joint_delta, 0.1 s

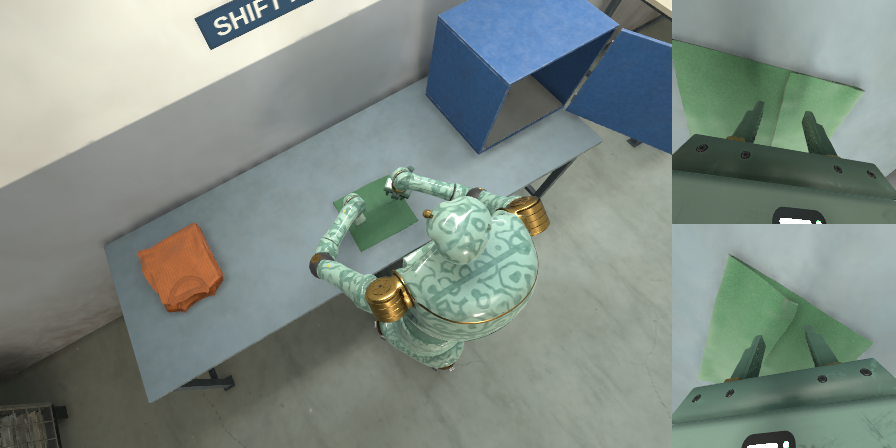R joints 37 11 -47 85 60 -112 -49, 485 -86 72, 20 1 -98, -75 -64 -16, 56. L joints 57 26 -79 83 76 -86 -6, 491 116 57, 17 -5 -98, 98 0 17, 54. Torso joints 419. Base. Camera -120 364 1547, 39 -10 -92, -48 -87 -11

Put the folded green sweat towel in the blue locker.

R499483520472502493563500 L500493502484512502489500 B500500500
